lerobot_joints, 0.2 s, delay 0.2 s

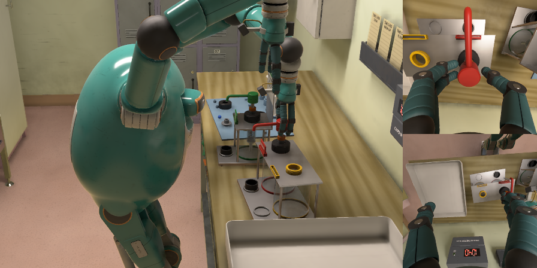R joints 4 139 33 86 139 -107 -67, 341 -352 450, 0 0 -100, 0 100 0, 126, tips 0 -75 146, 12 74 147, -12 74 147. L joints 135 13 -103 66 -45 77 162, 421 -142 221, -2 2 -100, -6 100 2, 42, tips 0 30 146, 12 -29 147, -12 -29 147. Torso joints 472. Base. Camera 128 -1537 868, 3 90 -43, 100 -4 0
{"right_j1.pos": 3.7, "right_j2.pos": 138.8, "right_j3.pos": 32.9, "right_j4.pos": 85.9, "right_j5.pos": 139.3, "right_j6.pos": -107.3, "right_j7.pos": -66.9, "right_grip.pos": 100, "right_thumb_x.pos": 0.0, "right_thumb_y.pos": -74.9, "right_thumb_z.pos": 145.6, "right_index_x.pos": 11.5, "right_index_y.pos": 73.6, "right_index_z.pos": 146.7, "right_middle_x.pos": -11.5, "right_middle_y.pos": 73.6, "right_middle_z.pos": 146.7, "left_j1.pos": 135.4, "left_j2.pos": 13.4, "left_j3.pos": -103.2, "left_j4.pos": 65.9, "left_j5.pos": -45.5, "left_j6.pos": 77.3, "left_j7.pos": 162.2, "left_grip.pos": 33, "left_thumb_x.pos": 0.0, "left_thumb_y.pos": 30.1, "left_thumb_z.pos": 145.6, "left_index_x.pos": 11.5, "left_index_y.pos": -28.7, "left_index_z.pos": 146.8, "left_middle_x.pos": -11.5, "left_middle_y.pos": -28.6, "left_middle_z.pos": 146.9, "t1.pos": 471.8, "forward.pos": 0.0, "left.pos": 0.0, "turn_left.pos": 0.0}

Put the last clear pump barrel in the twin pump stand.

{"right_j1.pos": 3.5, "right_j2.pos": 138.9, "right_j3.pos": 32.9, "right_j4.pos": 85.9, "right_j5.pos": 139.3, "right_j6.pos": -107.2, "right_j7.pos": -66.9, "right_grip.pos": 100, "right_thumb_x.pos": 0.0, "right_thumb_y.pos": -74.9, "right_thumb_z.pos": 145.6, "right_index_x.pos": 11.5, "right_index_y.pos": 73.6, "right_index_z.pos": 146.8, "right_middle_x.pos": -11.5, "right_middle_y.pos": 73.6, "right_middle_z.pos": 146.8, "left_j1.pos": 137.8, "left_j2.pos": 14.7, "left_j3.pos": -101.5, "left_j4.pos": 62.8, "left_j5.pos": -43.9, "left_j6.pos": 82.4, "left_j7.pos": 160.3, "left_grip.pos": 37, "left_thumb_x.pos": 0.0, "left_thumb_y.pos": 34.2, "left_thumb_z.pos": 145.6, "left_index_x.pos": 11.5, "left_index_y.pos": -32.7, "left_index_z.pos": 146.8, "left_middle_x.pos": -11.5, "left_middle_y.pos": -32.6, "left_middle_z.pos": 146.9, "t1.pos": 471.8, "forward.pos": -0.1, "left.pos": 0.0, "turn_left.pos": 0.0}
